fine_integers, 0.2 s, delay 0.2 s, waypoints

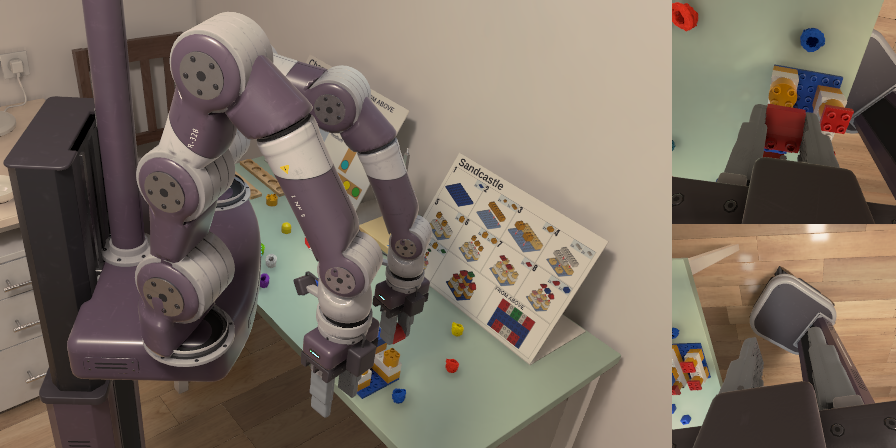R 268 -283 321, -1 0 -100, -72 -69 1, 42. L 411 56 127, 0 1 -100, -83 -56 -1, 31. Base. Camera 189 -956 1057, 7 83 -56, 100 -4 7
26800,-28344,32064,28849,-12315,-138,4161,41109,5558,12665,-27665,14726,42,3061,0,0,0

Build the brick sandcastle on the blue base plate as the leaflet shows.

26771,-28255,32091,28852,-12322,-151,4161,41156,5324,10733,-27747,14716,-147,0,-9,-7,-6
